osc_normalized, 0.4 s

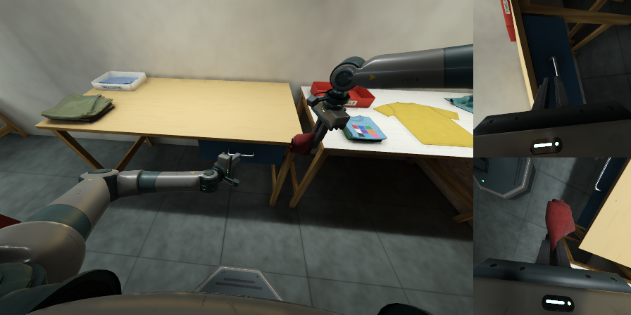R 609 -251 928, 1 0 -100, 97 23 1, 10. L 671 50 752, 85 -35 -39, -39 9 -92, 14. Base. Head 5 48. Camera 134 7 1353, 66 6 -75, 9 -100 0

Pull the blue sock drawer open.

[0.000, 0.000, 0.000, 0.000, 0.000, 0.000, 0.92, -0.025, 0.025, -0.057, -0.066, 0.087, 0.056, 0.78, 0.000, 0.000, 0.000, 0.000, 0.000]
